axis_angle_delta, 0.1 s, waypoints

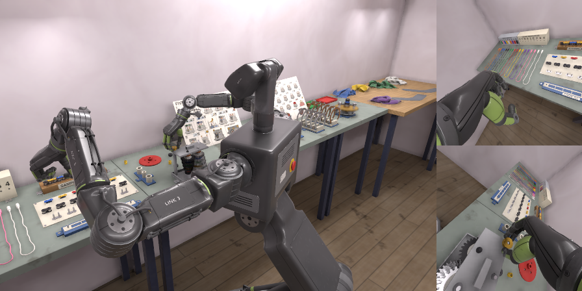R 529 -174 155, 0 0 -100, 37 93 0, 21, tips 15 29 124, 24 65 126, 6 65 125, -10 40 63, -21 40 56. L 459 434 320, 9 -15 -98, -86 -51 0, 23, tips 17 -20 107, 16 -73 108, 6 -44 74, -10 -40 66, -22 -39 60. Base. Camera -314 852 769, 46 -78 -42, -86 -50 -1

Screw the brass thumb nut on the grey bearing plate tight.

right position: 0.1 -0.1 0.0; rotation: -0.01 0.01 -1.00 24.5; gripper: 0.5; thumb: 0.2 1.8 -0.5; index: -0.1 -1.0 -0.3; middle: 0.0 -0.7 -0.3; ring: 0.0 0.0 -0.4; little: 0.0 0.0 -0.3
left position: 0.0 0.0 0.1; rotation: -0.57 -0.82 -0.02 0.4; gripper: 2.3; thumb: 0.0 0.0 0.0; index: 0.0 0.0 0.0; middle: 0.0 0.0 -0.1; little: 0.1 0.0 -0.1
base: 0.0 0.0 0.0
